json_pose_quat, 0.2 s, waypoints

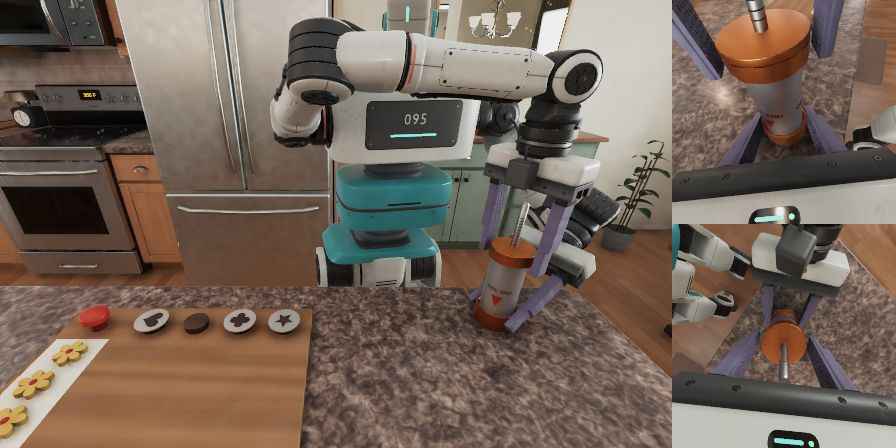R 402 79 137, 0 0 -100, 94 35 0, 78. L 403 77 21, 23 -76 -60, -96 -29 0, 65. Base. Camera 783 -273 411, -88 15 -45, 17 99 0
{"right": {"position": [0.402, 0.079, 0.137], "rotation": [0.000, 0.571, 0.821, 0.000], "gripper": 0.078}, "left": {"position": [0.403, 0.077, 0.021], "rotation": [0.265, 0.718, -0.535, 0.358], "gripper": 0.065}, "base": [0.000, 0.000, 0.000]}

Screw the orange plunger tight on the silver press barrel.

{"right": {"position": [0.402, 0.080, 0.138], "rotation": [0.000, 0.428, 0.904, 0.000], "gripper": 0.060}, "left": {"rotation": [0.265, 0.720, -0.534, 0.356], "gripper": 0.055}}
